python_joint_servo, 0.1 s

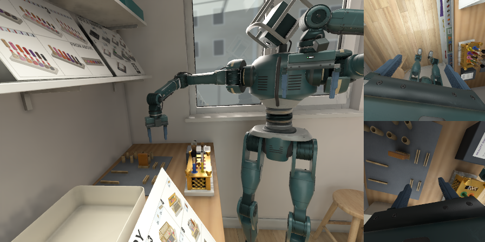R joints 91 85 -105 93 -92 77 -44, 382 -522 195, -2 -2 -100, -79 62 0, 70. L joints 111 34 -85 105 -69 101 -107, 401 112 432, 0 0 -100, 0 -100 0, 110. Torso joints 486. Base. Camera 1093 108 517, -81 -54 -24, -54 84 -6
right.servo_j([1.582, 1.483, -1.831, 1.616, -1.603, 1.349, -0.769])
right.gripper.move(0.070)
left.servo_j([1.930, 0.600, -1.491, 1.833, -1.206, 1.759, -1.860])
left.gripper.move(0.110)
torso.move(0.486)
base.move(0.000, 0.000, 0.000)

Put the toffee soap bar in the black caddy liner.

right.servo_j([1.541, 1.488, -1.831, 1.476, -1.519, 1.263, -0.782])
